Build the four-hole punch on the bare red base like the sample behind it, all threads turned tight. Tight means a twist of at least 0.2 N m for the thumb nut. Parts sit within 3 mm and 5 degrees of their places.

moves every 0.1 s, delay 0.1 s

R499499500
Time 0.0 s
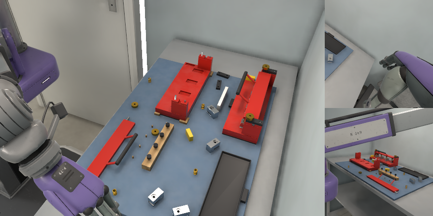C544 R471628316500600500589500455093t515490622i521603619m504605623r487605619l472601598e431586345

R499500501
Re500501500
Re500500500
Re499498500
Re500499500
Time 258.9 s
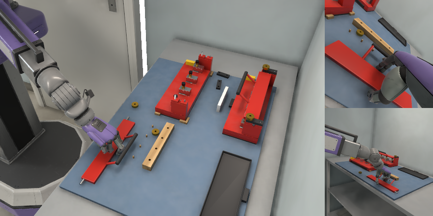C544 R458699408500600500592500461056t515512622i523583623m506583623r491531578l482532571e413642432

Rt500505500i500497500m500495500
Rm500495500
Ri500497500m500494500
Ri500497500m500494500
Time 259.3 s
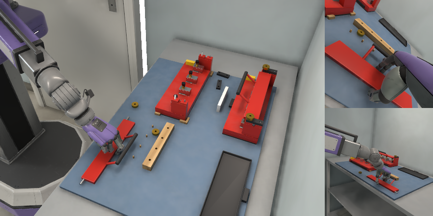C544 R458699408500600500593500462050t515514622i523581623m506579623r491531578l482532571e413642432

Ri500497500m500499500
R499500500t500503500i500497500
Rt500498500i500496500
Rt500499500i500499500m500498500
Rt500507499i500496500m500494499r500500498l501500499
Rt501516497i500493499m500490498r500499496l501499497
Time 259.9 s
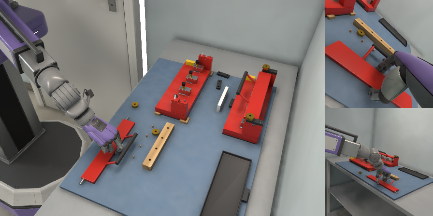C544 R458699408500600500593500462046t515516622i524577623m506578623r491531578l482532571e413642432

Rt502522495i499490499m500488497l502499496
Rr500499496l502499496
Rt502522495i499488499m499487497r500499496l502500496
Rr500499496l501499496
R500497499500499500500r500499496l501499496
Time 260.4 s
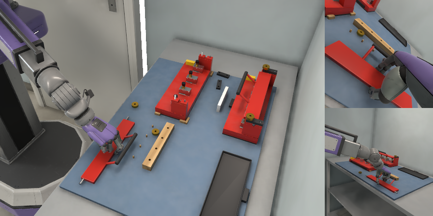C544 R458699408500600500593500462043t515518622i524576623m507576623r492530574l483531566e413642432

R500493499i499489498r500499496l501499496
R500487496500496500500t501523494r500499496
R502482493500492500500r500499496l500500498
R504481488500487500500r500499496
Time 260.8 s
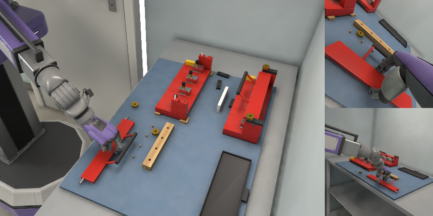C544 R458697408500600500594500465042t515517622i524575623m506575623r492529569l484530560e413641431

R505486485500483500500
R505493484500481499500r500500497l500501499
R506496484500480499500
R506497483500481500500
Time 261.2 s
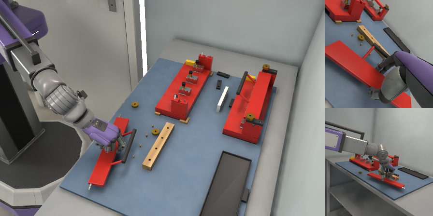C544 R460692402500600500599500486042t515517622i524575623m506575623r492528567l483530558e416637421

R506498483500481500500r500500497l501501499
R506498483500481500500
R506498483500481500500
R506498484500481500500
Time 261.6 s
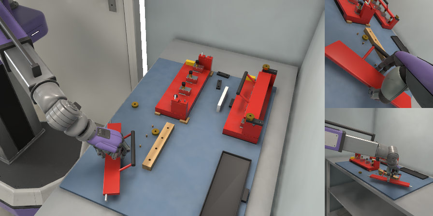C544 R463692395500600500599500514042t515517622i524575623m506575623r492528564l483531556e420637407

R505498484501481500500
R505500485501482500500
R505505486500484500500
R503508490500488499500
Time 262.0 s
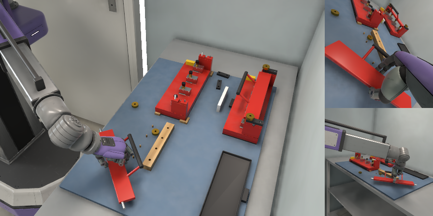C544 R466692389499600500592500540042t515517622i524575623m506575623r492528564l483531556e427638393

R501508495500493499500
R500504499500497500500
hold
hold
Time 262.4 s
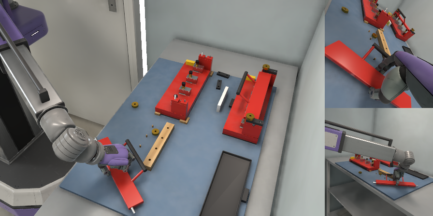C544 R467696386500600500586500551042t515517622i524575623m506575623r492528564l483531556e430642388

hold
R499498500
hold
R500499500
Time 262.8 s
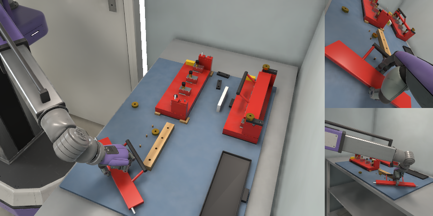C544 R467697386499600500586500551042t515517622i524575623m506575623r492528564l483531556e430642388

R500500501499499499500
R500502501
R500503501499499499500
R501502501499499499500
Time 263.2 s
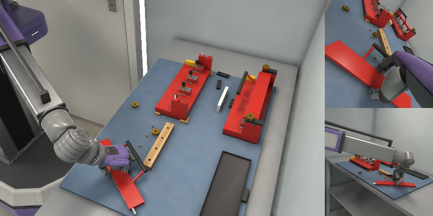C544 R467698386500600499586500551042t515517622i524575623m506575623r492528564l483531556e430643388

R500501501
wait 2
R500501501t501511498i499495500m500494499
R500501501500499500500t500499500i500499500m500499500r500500501
Ri500501500m500501500r500500501
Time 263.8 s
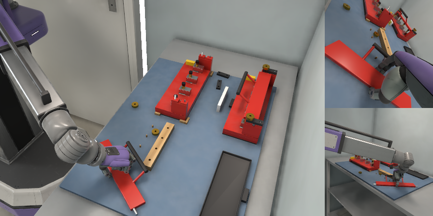C544 R468699386501600498585500552043t515517622i523576623m506575623r492528564l483531556e430644388

R499500500500500500500r500500499
R499495500500501500500t499500500i500501500m500502500r500500499
R499489500t500499500i500501500m500502500
R499485500t500496500i500505500m500505500r500500501l500500501
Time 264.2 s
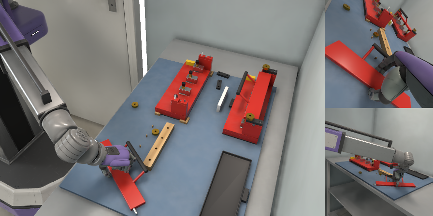C544 R468698386501600498585500552047t515515622i523577623m506577624r493528564l483531556e430643388

R499485500t500495500i500506500m500507500r499501506l499500502
R499490500t500497500l499500507
Rm500502499r499502510l499500510
Rt500501500r499502508l500501507
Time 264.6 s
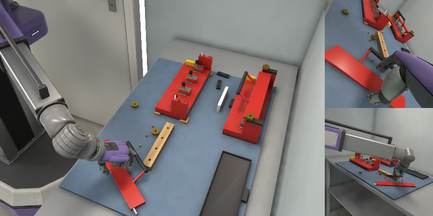C544 R468693386501600498585500552057t515511622i523583623m506583623r492529570l482531561e430639388

Rr500501503
Rr500501503l500501505
R500497501500501500500t500499500i500501500m500501500r500501502
R500494501500502500500
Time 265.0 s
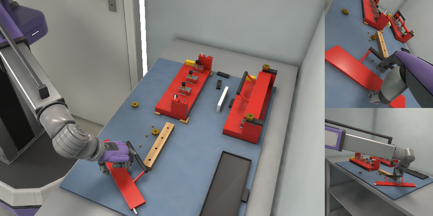C544 R468693386501600499585500552056t515512622i523583623m506583623r491531577l482532568e430639388

R499492500500507500500
R499492500500516500500
R499493501500525500500
R499496501500531500500
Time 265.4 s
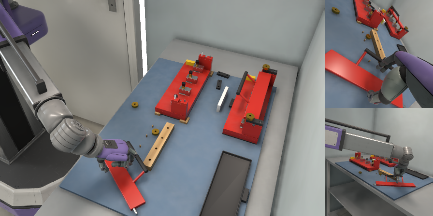C544 R468691386500600499592500538057t514511622i524584623m506584623r491531578l482532570e428637391

R499498500500534500500
R499499500499534500500
R499499500499535499500
R499499501499535499500
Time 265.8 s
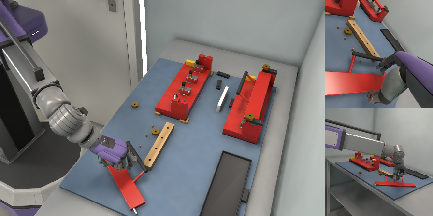C544 R468690386499600499600501492057t514511622i524584623m506584623r491531578l482532570e424636402

R499499501500535500500
R499498501500535500500
R499498500499535500500
R499499500499535500500
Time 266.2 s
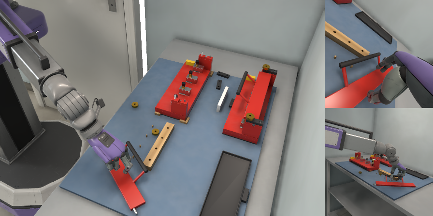C544 R467690386499600500587500451057t514511622i524584623m506584623r491531578l482532570e425635414

R499499500500535500500
R500499500500535500500
R500498500499536500500
R499499499499536501500
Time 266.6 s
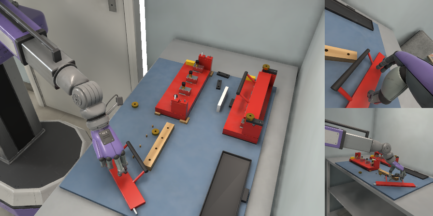C544 R467690386500600500553501415057t514511622i524584623m506584623r491531578l482532570e431635424

R499499499499536501500
R499499500500535501500
R499498500500535500500
R499498500500536500500
